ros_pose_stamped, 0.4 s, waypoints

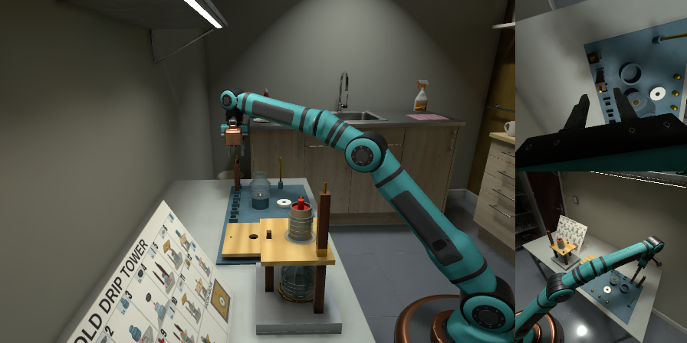R 947 -308 198, 0 0 -100, -98 -21 0, 44. Camera 586 912 562, 20 -92 -33, -98 -21 -2
pose: {position: {x: 0.9467, y: -0.3082, z: 0.1979}, orientation: {x: 0.779, y: -0.627, z: 0.000, w: 0.001}}
gripper: {position: 0.0444}

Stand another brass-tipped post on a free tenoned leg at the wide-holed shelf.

pose: {position: {x: 0.9473, y: -0.3087, z: 0.1264}, orientation: {x: 0.779, y: -0.627, z: 0.001, w: 0.002}}
